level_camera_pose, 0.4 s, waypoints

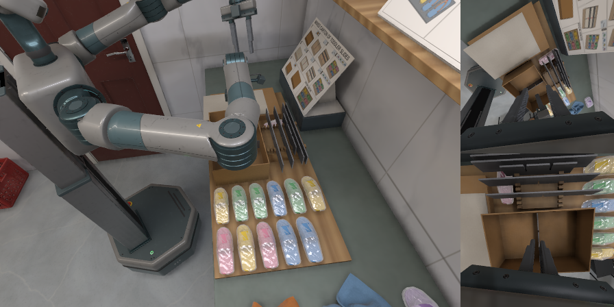R -15 636 695, 0 100 0, -10 0 -99, 13. L 20 442 912, 10 92 -38, 94 -21 -26, 48. Base. Camera 1631, -6 76 64, 100 8 0
R496659424500600500490500401013 L505610478510592462594479474048 B500500500

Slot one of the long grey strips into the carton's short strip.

R512659429500600500433500425013
